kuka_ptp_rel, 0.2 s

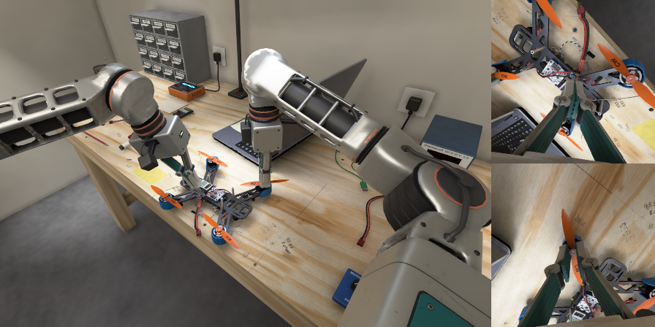R joints 113 45 -81 85 144 -135 1, 638 -336 68, 0 -2 -100, -100 0 0, 11. L joints 120 -8 -94 56 -96 90 -157, 638 -161 78, 9 -31 -95, 26 93 -28, 0. Torso joints 180. Camera 168 -259 504, 77 -5 -63, -9 -100 -3

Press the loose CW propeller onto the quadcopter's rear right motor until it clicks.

R: PTP_REL {A1 -0.28, A2 0.00, A3 -0.01, A4 0.43, A5 -0.62, A6 0.26, A7 0.15}
R: GRIP(0.0)
